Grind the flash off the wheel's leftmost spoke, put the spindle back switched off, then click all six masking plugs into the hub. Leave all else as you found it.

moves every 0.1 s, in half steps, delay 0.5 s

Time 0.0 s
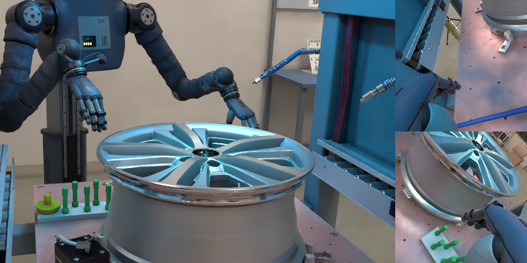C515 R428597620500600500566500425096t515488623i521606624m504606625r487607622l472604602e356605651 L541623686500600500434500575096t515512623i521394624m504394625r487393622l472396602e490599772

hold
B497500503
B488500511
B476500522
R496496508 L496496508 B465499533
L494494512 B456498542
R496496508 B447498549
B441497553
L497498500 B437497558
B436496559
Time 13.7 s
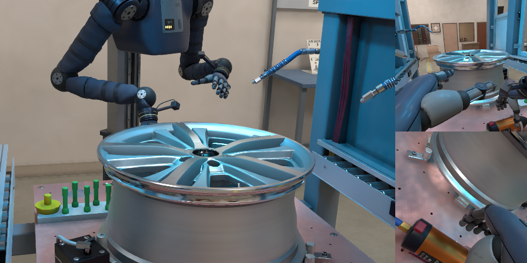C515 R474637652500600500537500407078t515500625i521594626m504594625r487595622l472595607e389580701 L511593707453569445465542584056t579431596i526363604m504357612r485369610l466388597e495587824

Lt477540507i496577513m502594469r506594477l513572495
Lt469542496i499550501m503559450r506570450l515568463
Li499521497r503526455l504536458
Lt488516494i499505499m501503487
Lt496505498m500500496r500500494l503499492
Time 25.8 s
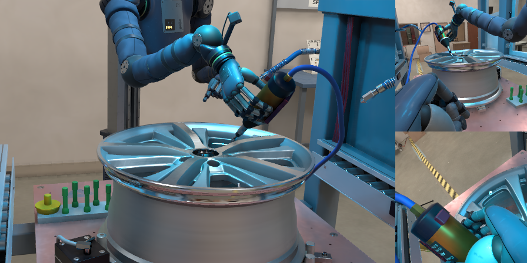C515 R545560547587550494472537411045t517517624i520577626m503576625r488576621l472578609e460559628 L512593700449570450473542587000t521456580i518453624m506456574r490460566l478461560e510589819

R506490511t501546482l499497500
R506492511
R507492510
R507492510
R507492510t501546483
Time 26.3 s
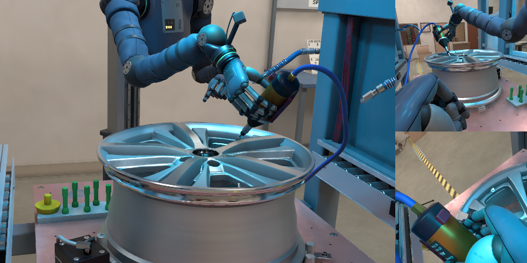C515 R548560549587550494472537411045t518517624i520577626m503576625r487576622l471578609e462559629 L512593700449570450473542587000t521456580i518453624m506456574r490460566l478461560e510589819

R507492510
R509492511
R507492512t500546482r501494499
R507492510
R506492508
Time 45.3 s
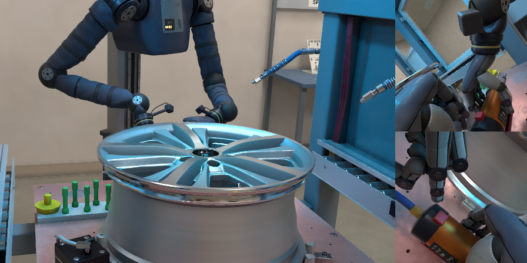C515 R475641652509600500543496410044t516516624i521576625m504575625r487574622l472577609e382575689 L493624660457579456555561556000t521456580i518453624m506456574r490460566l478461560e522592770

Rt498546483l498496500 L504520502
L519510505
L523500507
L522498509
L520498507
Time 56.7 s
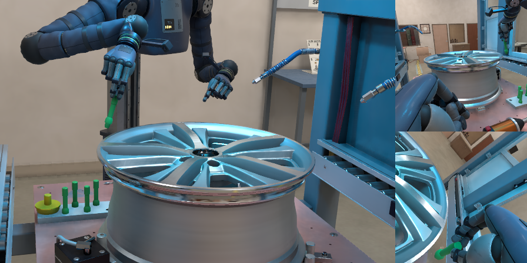C515 R453566584476593474505474403007t515536624i524558626m506559625r490542556l478541551e386545636 L512593700448569450473543586000t521456580i517453624m506456574r490460566l478461560e513588820

R551502478507492492500
R574502466510488493500
R594502458511484491500
R601500458513484490500
R600498459513484490500
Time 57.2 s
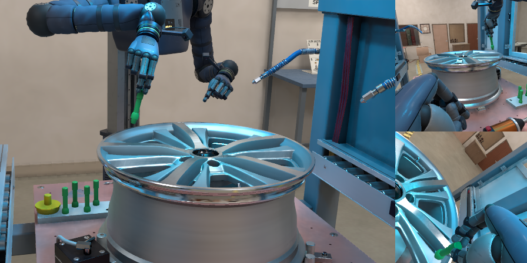C515 R470561575482596479514482403007t515536624i524558626m506559625r490542556l478541551e397528622 L512593700448569450473543586000t521456580i517453624m506456574r490460566l478461560e513588820

R597498459513484490500
R594498458510484490500
R594502458510484490500
R588512460510488490500
R570528469507492492500
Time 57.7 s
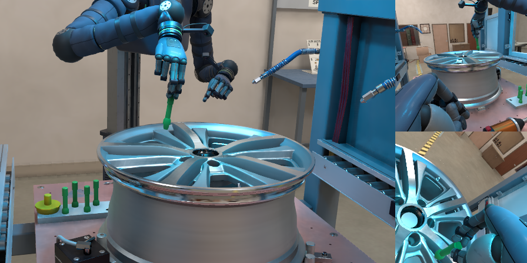C515 R490562567489599488523490403007t515536624i524558626m506559625r490542556l478541551e416543619 L512593699448569450473542586000t521456580i517453624m506456574r490460566l478461560e513588820

R549538478502496496500
R526534488
R510524493
hold
R499504498
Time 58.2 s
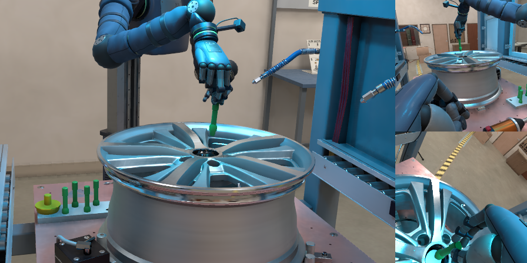C515 R517562556498600499537500407007t515536624i524558626m506559625r490542556l478541551e444544617 L512593700448569450473543586000t521456580i517453624m506456574r490460566l478461560e513588820

R500500500
hold
R500506500499500498500
R498524501496500495500
R498540501495500494500
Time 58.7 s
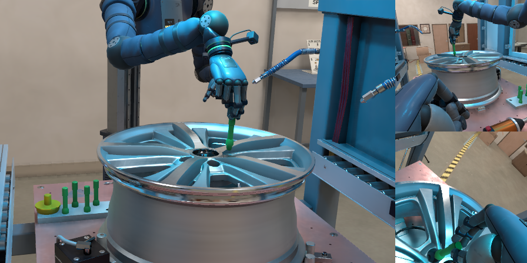C515 R524569553500600500538500408007t515536624i524558626m506559625r490542556l478541551e451545618 L512593700448569450473543586000t521456580i517453624m506456574r490460566l478461560e513588820

R497550500
R500548500
R501538502
R501528502
R498524501
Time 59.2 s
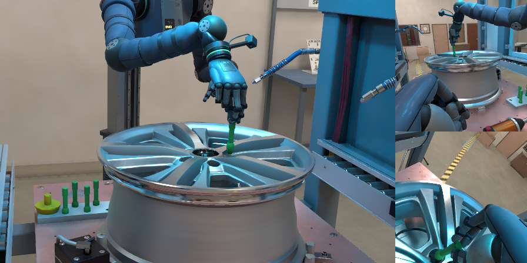C515 R525573553502600498538498408007t515536624i524558626m506558625r490542556l478541551e449547619 L512593700448569450473543586000t521456580i517453624m506456574r490460566l478461560e513588820

R498518501
hold
hold
hold
R502500499t500509497i499495498m500495497
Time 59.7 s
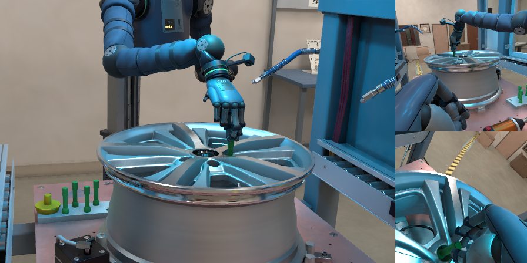C515 R525584553503600498538497408007t515536624i524558626m506559625r490542556l478541551e448552621 L513593700448569450473543586000t521456580i517453624m506456574r490460566l478461560e513588820

Rt500502500i500499500m500499500
R500498500t500499500i500501500m500501500
R500492500t500498500i500503500m500503500
R498470501t500497500i499504500m500504500
R491450504t500494500i500506500m500506500r500499501l500499501
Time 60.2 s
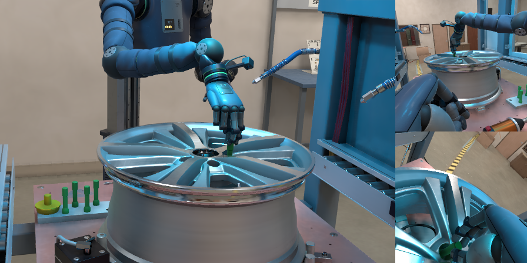C515 R524585553503600498538497408007t515536624i524558626m506559625r490542556l478541551e447553621 L512593700448569450473543586000t521456580i517453624m506456574r490460566l478461560e513588820

R459452516500504500500t500491500i500509500m500509500r500497503l500499504
R425468530500508500500i500506500m500506500r500499506l500499503
R402484537500508500500r500500505l501499506
R394498539500508500500r500499503
R394504539498508501500r500500502
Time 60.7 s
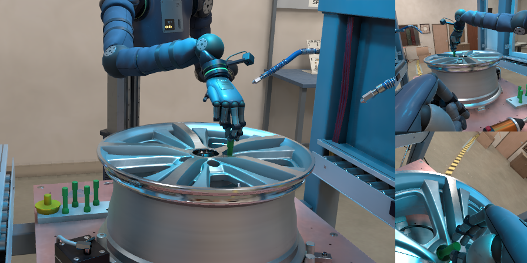C515 R524581553503600497538496408014t515533625i524562626m506563625r490542556l478541551e447552621 L512593700448569450473543586000t521456580i517453624m506456574r490460566l478461560e513588820

R398504541498508501500r500500502
R406504539501508502500r500500502l500500501 L501500502
R412504537501508502500r500500502
R414504536500508500500e419492539
R412502537500508500500e442544559
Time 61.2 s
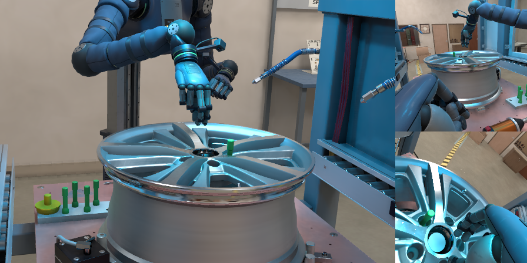C515 R502575561503600496532495405029t515525625i524569626m506569625r490540563l479539558e426552621 L512593700448569450473543586000t521456580i517453624m506456574r490460566l478461560e513588820

R405504537501508502500e448560573
R398506538501508502500
R394506539500510503500
R393508541500510503500
R399518542498510501500
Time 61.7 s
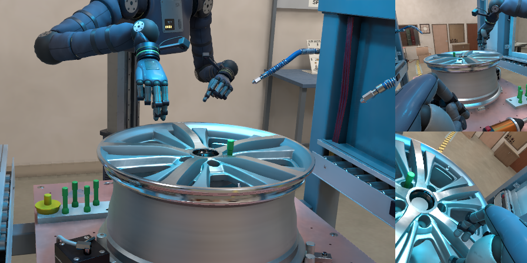C515 R477576571503600494525494403029t515525625i524569626m506569625r490540565l479539559e398545627 L512593700448569450473543586000t521456580i517453624m506456574r490460566l478461560e513588820

R406538542497510502500
R425562540494508502500
R452584536492504499500e480530609
R472598532490500500500
R482606526490500500500
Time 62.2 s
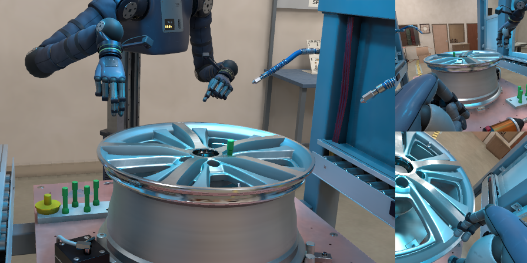C515 R449577581502600493517493402029t515525625i524569626m506569625r490540565l479539559e384560650 L512593700448569450473543586000t521456580i517453624m506456574r490460566l478461560e513587820

R487608520494502499500
R487608513508506501500
R488602507518508501500
R487588503518508501500e513510490
R488568501516506501500
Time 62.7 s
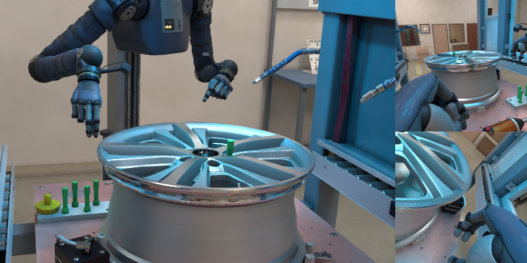C515 R434598591502599486513486402029t515525625i524569626m506569625r490540565l479539559e377569678 L512593700448569450473543586000t521456580i517453624m506456574r490460566l478461560e513588820

R491546502511504501500
R494526502
hold
hold
hold
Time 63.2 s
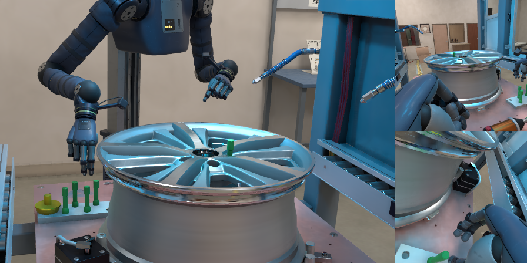C515 R430625594500600496508496400029t515525625i524569626m506569625r490540565l479539559e382575687 L512593700448569450473543586000t521456580i517453624m506456574r490460566l478461560e513588820

R500500500
R500508500t500506500i500493500m500495500
R502526499
R502536499t500506500i500493500m500495500
R502532499t500506500i500493500m500495500
R502520499t500505500i500493500m500495500
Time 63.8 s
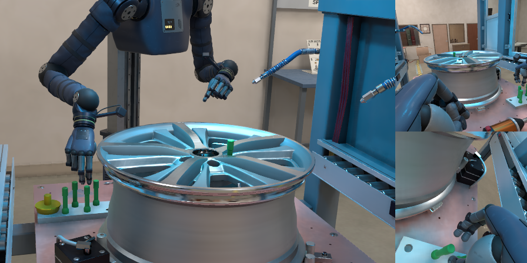C515 R429630594500600500507500400029t515525625i524569626m506569625r490540565l479539559e383576686 L512593700448569450473543586000t521456580i517453624m506456574r490460566l478461560e513588820

R500510500t500506500i500492500m500494500
Rt500502500i500493499m500494500
Rt501505498i499496498m500498499
Rt501512496i498496498m500497498r500501498l500500498
Rt502519493i498494497m500495496r500500497
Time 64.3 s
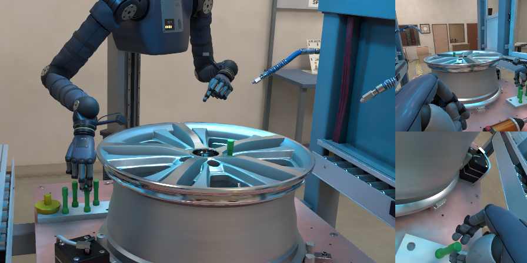C515 R430636594500600500507500400015t515532625i524560626m506563626r490540565l479539559e385578686 L512593700448569450473543586000t521456580i517453624m506456574r490460566l478461560e513588820

Ri498492497m500493497r500500497l501500497
Rm499492496r500500497
R500494500t501513496m499492497r500500497l501501498
R500484500t501511497i499494498m500493497r500500497l500500498
R500468500r500500497l500500498
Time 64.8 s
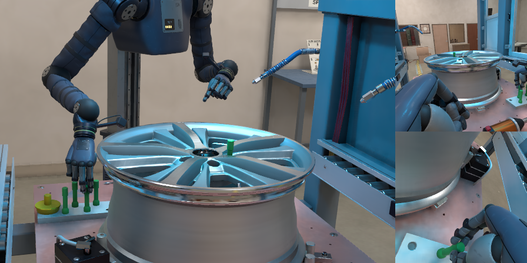C515 R430637594500600500507500400007t515535625i524555626m506560626r490540564l478540558e386578686 L512593700448569450473543586000t521456580i517453624m506456574r490460566l478461560e513588820

R500452500i499495498l500500498
R498432501498502501500r500501498l500501498
R498410504492508503500
R498396507484512505500t502513496r499501498l500501498
R496392508476516508500t502514495i498494498m499493497r499501499e497500515
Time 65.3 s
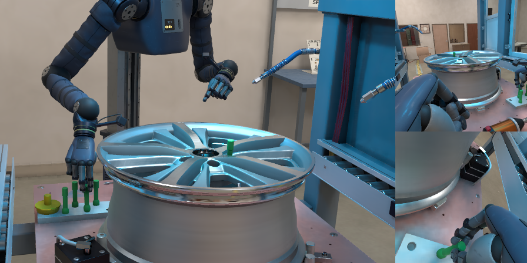C515 R430636594500600500507500400006t515536624i524554626m506560625r490540560l479540555e385578686 L512593700448569450473543586000t521456580i517453624m506456574r490460566l478461560e513588820

R501394504476516511500t502516495m499492497l500501499
R511394494479510511500t502516494i498493497m499491496r500502499
R521396481485504514500i498492497
R528400471492500516500e508488408
R536404465495496516500e510476389
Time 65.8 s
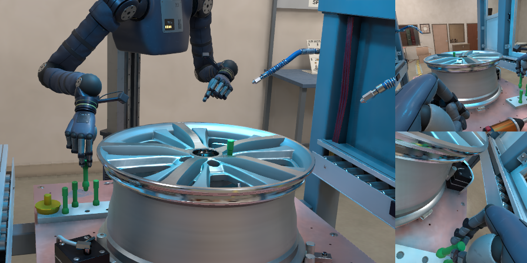C515 R429615594498600493502493400006t515535624i524554625m507560625r490541557l478541552e382575687 L512593700448569450473543586000t521456580i517453624m506456574r490460566l478461560e513588820

R542406463497494515500e517468381
R548412461498494514500
R559424455500492513500
R571440448503490508500
R581460445509486498500
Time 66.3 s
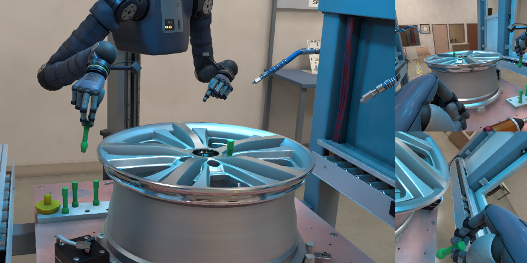C515 R432586591485596476496476403005t515536624i524554626m506560625r490543556l478542551e384575677 L512593700448569450473543586000t521456580i517453624m506456574r490460566l478461560e513588820

R586476442512484493500e549456419
R589488442513484490500t501515495e552460433
R590496443513484490500
R593500444511484489500
R595502443513484487500
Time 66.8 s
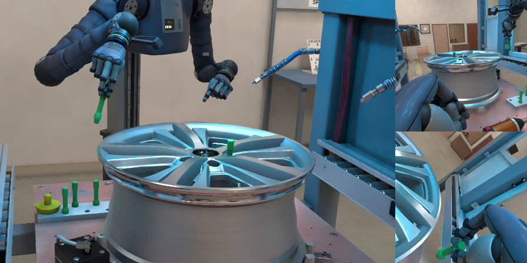C515 R447564579476594474506475403005t515536624i524554626m506560625r490543556l478542551e393564645 L512593700448569450473543586000t521456580i517453624m506456574r490460566l478461560e513588820

R596502441513482487500
R596502441511482489500
R596502441511484489500
R596502444511484489500
R596504444511484489500
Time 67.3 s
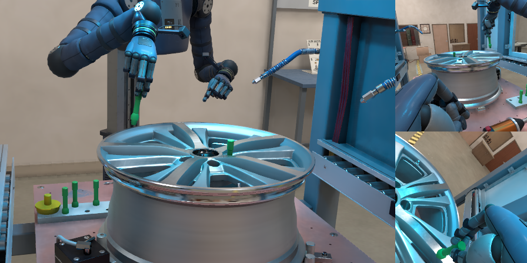C515 R471561564485597483518486403005t515536624i524554626m506560625r490543556l478542551e409554627 L512593700448569450473543586000t521456580i517453624m506456574r490460566l478461560e513588820

R589514452508486491500
R575530463505490494500
R555540476502494496500
R533536487
R518526497
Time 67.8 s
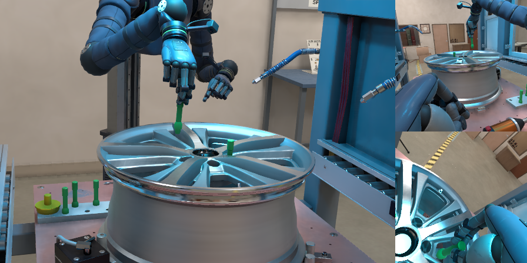C515 R499561547496600496533498405005t515536624i524554626m506560625r490543556l478542551e441548618 L512593700448569450473543586000t521456580i517453624m506456574r490460566l478461560e513588820

R507512500
hold
hold
hold
hold
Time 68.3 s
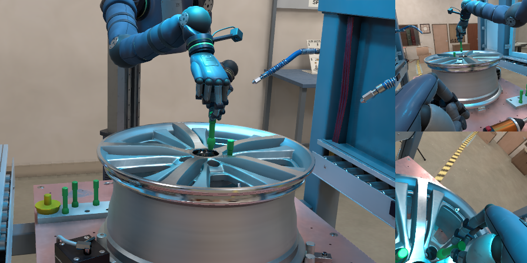C515 R513568540499600501538501408005t515536624i524554626m506560625r490543556l478542551e453544618 L513593700448569450473543586000t521456580i517453624m506456574r490460566l478461560e513588820

R502520503494500499500
R506540505490500500500
R504554505493500500500
R501556502
R500550500
R500538500t500515495
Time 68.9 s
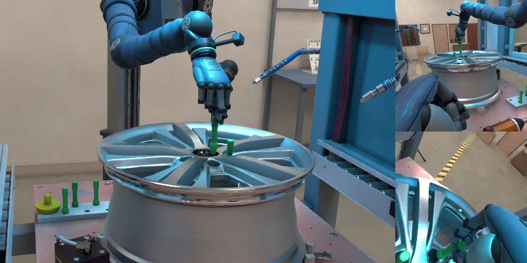C515 R514569539500600500538500408005t515536624i524554626m506560625r490543556l478542551e453545618 L512593700448569450473543586000t521456580i517453624m506456574r490460566l478461560e513588820

R500528500
R500520500
R498512501
hold
hold
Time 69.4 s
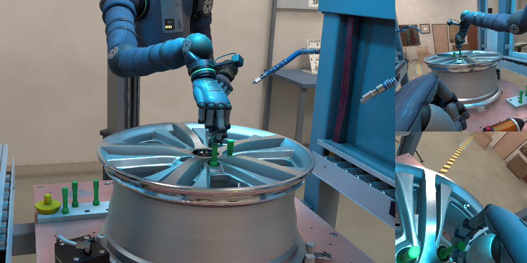C515 R515583540500600495538496408005t515536624i524554626m506560625r490543556l478542551e451552622 L512593700448569450473543586000t521456580i517453624m506456574r490460566l478461560e513588820

hold
R502500499t501511496i499496498m500493496
Rt500504499i500498499m500497499
R500498500t500499500i500501500m500501500
R500492500t500498500i500502500m500502500
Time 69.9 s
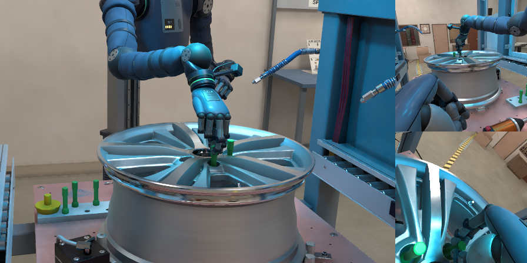C515 R515587540500600495538496408005t514536624i524553625m506560625r490543556l478542551e451553622 L512593700448569450473543586000t521456580i517453624m506456574r490460566l478461560e513588820

R500470500t500497500i500503500m500503500
R495448504t500496500i500504500m500504500
R470444520500502500500t501491500i500514500m500509500r500498504l501498502
R442452539500506500500t501493500i500512500m500506500r500499504l500499503
R419474552500508500500m500502500r500498507l501498506
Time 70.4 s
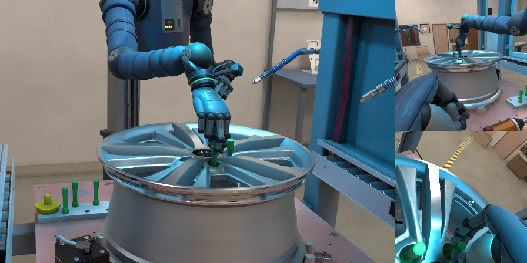C515 R515587540500600495538496408009t514534624i524555625m506562625r490543556l478542551e451553622 L512593700448569450473543586000t521456580i517453624m506456574r490460566l478461560e513588820

R405494557499508498500
R403506561502510499500r500500503l500500503e384520523
R406506562502510499500r500500502l500500502
R408504561500508500500m501500500r500500502l500500502
R408504561501508502500
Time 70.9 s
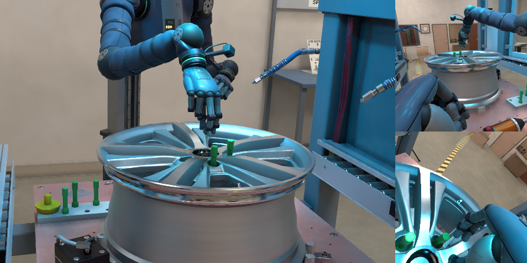C515 R507575545500600494535495407028t515526624i524567625m506570625r490541559l478540554e444553621 L513593700448569450473543586000t521456580i517453624m506456574r490460566l478461560e513588820

R406504562503510500500r500500501
R406506562502510499500
R406506562502510499500
R406506562501510502500
R407510563501510502500
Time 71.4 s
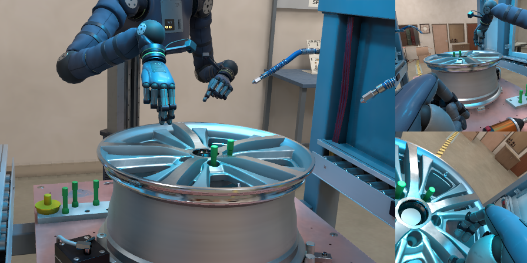C515 R481576561501600493528493404029t515525624i524569625m506569625r490540565l479539559e413559628 L512593700448569450473543586000t521456580i517453624m506456574r490460566l478461560e513588820

R411520565500510500500
R424538568497508500500
R439556572496506501500
R460576569493504500500
R477588563492502499500
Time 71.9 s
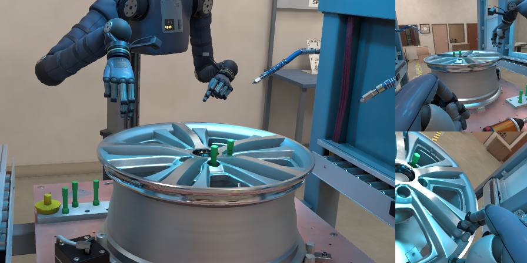C515 R453577579501600493518493402029t515525624i524569625m507569625r490541566l479539559e390566650 L512593700448569450473543586000t521456580i517453624m506456574r490460566l478461560e513588820

R489596554490500500500
R491602544493500500500
R488606534504504499500e514508567
R487604523516508501500e513508530
R486592511520508503500
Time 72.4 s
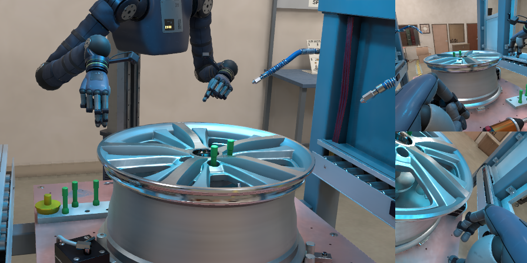C515 R439591595502599488513488402029t515525624i524569625m507569625r490541566l479539559e383575676 L512593700448569450473543586000t521456580i517453624m506456574r490460566l478461560e513588820

R486576505518508501500
R490556503513506500500
R494536502507502500500
R498516501503500500500
hold
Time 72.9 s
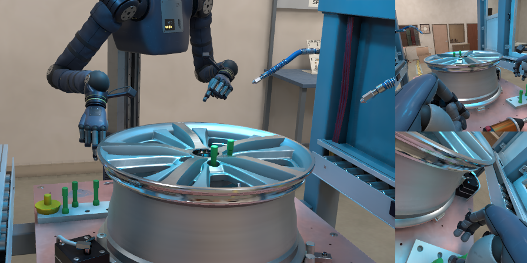C515 R436619605501600491510491401029t515525624i524569625m507569625r490541566l479539559e386578699 L512593700448569450473543586000t521456580i517453624m506456574r490460566l478461560e513588820

hold
hold
R499518498t500505500i500495500m500495500
R497534500
R499534498t500505500i500495500m500495500
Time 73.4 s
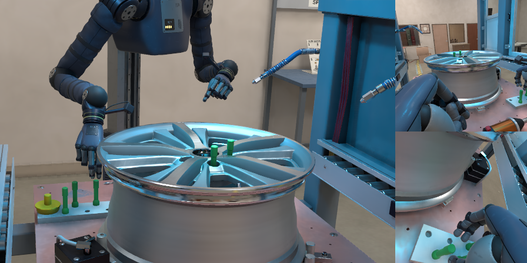C515 R434630606500600500507500400029t515525624i524569625m507569625r490541566l479539559e388580698 L512593700448569450473543586000t521456580i517453624m506456574r490460566l478461560e513588820

R499526498t500504500i500495500m500495500
R499514498t500504500i500495500m500495500
R500504500t500504500i500495500m500495500
Rt500504500i500495500m500494500
Rt500499500i499494500m500494500
Rt500504499i499498499m499498499
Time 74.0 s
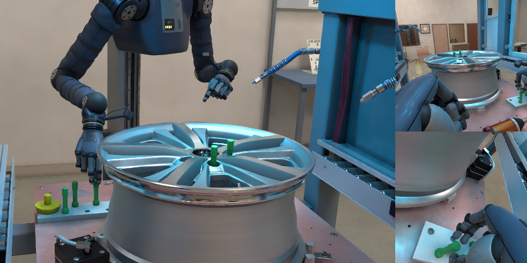C515 R434635606500600500507500400019t515530624i524564625m507564625r490541566l479539559e390581699 L512593700448569450473543586000t521456580i517453624m506456574r490460566l478461560e513588820

Rt501511496i499497498m499498497r500500498l500500499
Rt502519494i499496498m499496497r500500497l501500497
R500498500i499493497m500494497
R500488500t501515495i498492497m500493497r500500497l501501497
R500474500t501513496r500500497
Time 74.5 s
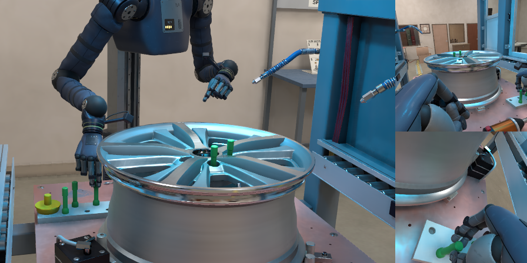C515 R433637606500600500507500400010t515532625i524557626m507557626r490541566l479539559e390582699 L512593700448569450473543586000t521456580i517453624m506456574r490460566l478461560e513588820

R500456500l500500498
R500440500498502501500r500500497l500500498
R497418502492506503500
R496400505486510505500t501514495r500501497l500501498e490494507
R498392507479514509500
